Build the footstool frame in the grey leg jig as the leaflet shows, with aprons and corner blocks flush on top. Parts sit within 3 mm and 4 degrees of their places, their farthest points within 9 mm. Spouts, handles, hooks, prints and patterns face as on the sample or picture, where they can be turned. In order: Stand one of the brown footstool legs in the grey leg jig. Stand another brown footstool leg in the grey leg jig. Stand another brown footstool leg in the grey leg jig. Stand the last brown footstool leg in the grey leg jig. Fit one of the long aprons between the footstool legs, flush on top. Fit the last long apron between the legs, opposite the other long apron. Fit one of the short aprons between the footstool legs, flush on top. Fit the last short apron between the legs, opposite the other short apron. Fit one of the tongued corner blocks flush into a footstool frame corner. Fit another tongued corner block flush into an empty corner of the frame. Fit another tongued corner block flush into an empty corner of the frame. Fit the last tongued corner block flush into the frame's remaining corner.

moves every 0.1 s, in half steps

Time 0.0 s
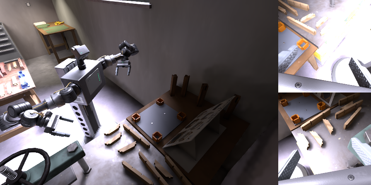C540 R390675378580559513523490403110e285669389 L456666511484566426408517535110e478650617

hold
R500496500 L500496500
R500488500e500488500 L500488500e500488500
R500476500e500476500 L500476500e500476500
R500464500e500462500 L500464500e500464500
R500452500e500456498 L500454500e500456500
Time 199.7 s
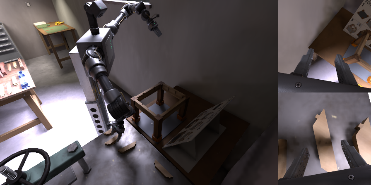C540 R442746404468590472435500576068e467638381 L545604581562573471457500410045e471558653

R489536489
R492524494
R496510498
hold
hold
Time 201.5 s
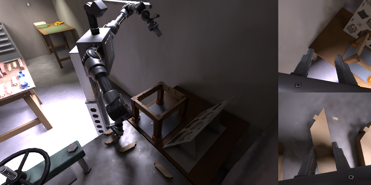C540 R441747403468591473434500575032e464638379 L546604581562573471457500410045e471558653

R532414500500486500500
R552408501500476500500e532448496
R564408500498468500500e546446505
R572412498498464502500e555442513
R576410498498462502500e565428520
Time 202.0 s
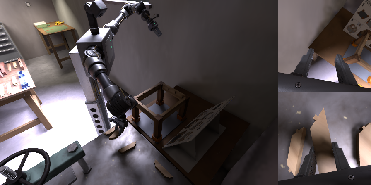C540 R453726402475591467420500560032e470626378 L546604581562573471457500410045e471558653

R576410498498462502500e567418522
R574408500498462500500e561414525
R574408504498464500500e556408529
R574410508500464500500e552398535
R575412512500462500500e546398537
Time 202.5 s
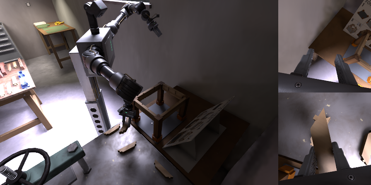C540 R471704403487591460406501533032e484604384 L546604581562573471457500410045e471558653

R577416516500462502500e538400538
R579420522498462500500e536406544
R579424528498462500500e530416544
R578428536500460500500e522428541
R576434542500460500500e520428545
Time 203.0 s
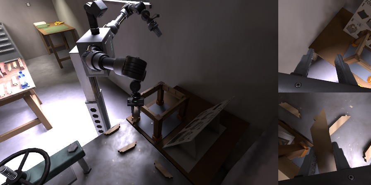C540 R490685409500591458400500501032e492583393 L546604581562573471457500410045e471558653

R577438548500460500500e521424555
R577440552500460500500e517430555
R577442558500460500500
R571446564500460500500
R566448568500460500500
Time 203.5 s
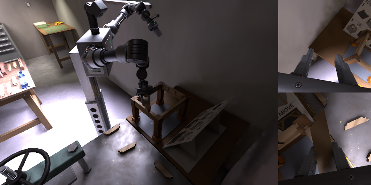C540 R508670422514591460406500467032e496567406 L546604581562573471457500410045e471558653

R562448572500460500500
R560448577500462498500
R558448581500462498500
R555448585502462500500e503458552
R551448589502460500500
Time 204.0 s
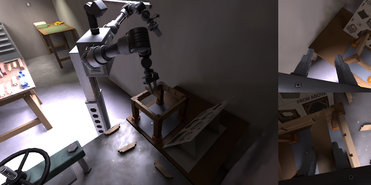C540 R523658441526591466421500438032e498557418 L546604581562573471457500410045e471558653

R547448591500462500500
R545450595500462500500
R544464601500462500500
R544484603502464498500
R541520596500462498500e525518561
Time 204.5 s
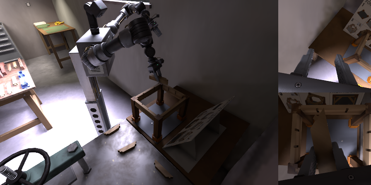C540 R534648465535591476445500417032e500552432 L545604581562573471457500410045e471558653

R535552586500462500500e533540554
R526574572500460500500
R521582561502460500500
R517580553502460498500
R517574549502460498500
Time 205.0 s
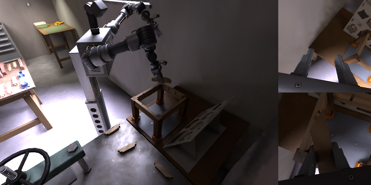C540 R541664483541591489475500403032e508565441 L546604581562573471457500410045e471558653

R512578539500468500500
R509580523500478500500
R503572510500488500500
R502554502
R500528498
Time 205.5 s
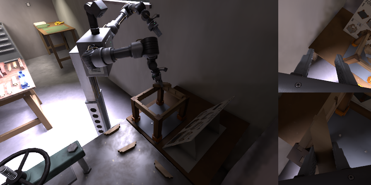C540 R543681488542591496492499400032e513579443 L546604581562573471457500410045e471558653

hold
R498500500
hold
hold
R500502500
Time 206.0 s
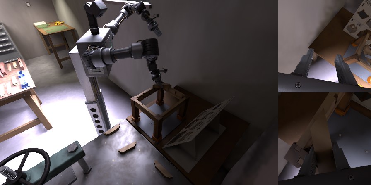C540 R543682488542591496492500400032e513580443 L545604581562573471457500410045e471558653

R500506502
R498508502
R498510502
R498512500
R500512500
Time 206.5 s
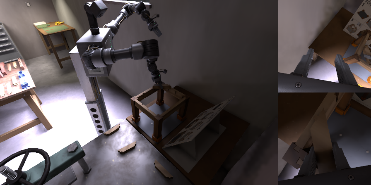C540 R543684489542591496492500400032e513582444 L546604581562573471457500410045e471558653

R500514500
R500518500
R498522500
R498524500
R498528502
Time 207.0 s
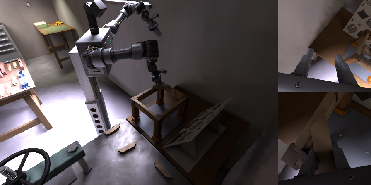C540 R543685488543590496492499400032e513583444 L545604581562573471457500410045e471558653

R500530502
R504502500500500500500
R500500500502500502500
R502500502
hold
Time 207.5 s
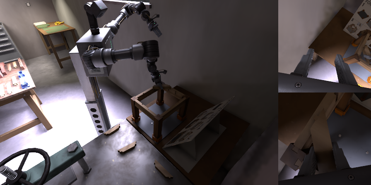C540 R543685488543590495492498400032e513583445 L546605581562573471457500410045e471558653

hold
hold
R500500502
R498504502504500504500
R498510502
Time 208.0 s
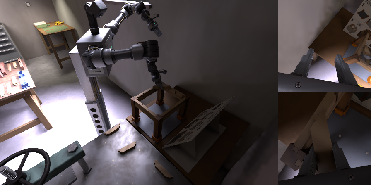C540 R543685488543590495492498400032e513583445 L546604581562573471457500410045e471558653

R498514502
R498520502506500506500
R498524500
R498530500
R498534500504500508500
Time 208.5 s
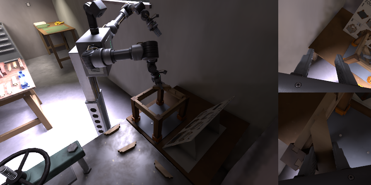C540 R543685488542590496492499400032e514584444 L545604581562573471457500410045e471558653

R498538500
R496542500502500508500
R496546500502500508500
R496548500
R496548500
